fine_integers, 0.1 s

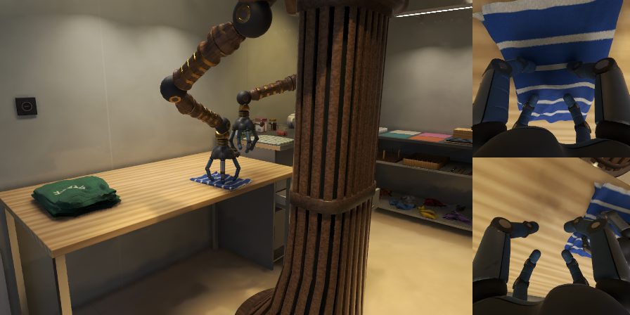R 590 -270 949, 0 0 -100, 42 91 0, 75, tips 0 -47 179, 47 0 179, 0 48 179, -48 0 179. L 560 -78 821, 0 0 -100, -71 71 0, 90, tips 0 55 179, 54 0 179, 0 -54 179, -55 0 179. Base. Camera -670 1101 1319, 68 -70 -22, -72 -69 0
59021,-27039,94892,6816,30654,32,7534,0,-4737,17897,4747,16,17909,3,4757,17906,-4798,-24,17887,56004,-7810,82050,12019,-28995,-12,8956,0,5468,17905,5443,38,17902,26,-5449,17946,-5467,13,17904,0,0,0

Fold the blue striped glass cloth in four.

59030,-27030,94883,6816,30656,31,7516,0,-4746,17896,4711,16,17897,3,4696,17895,-4808,-24,17881,56023,-7782,81765,12018,-28990,-17,8908,0,5430,17902,5457,38,17896,26,-5448,17846,-5392,14,17895,-6,9,3
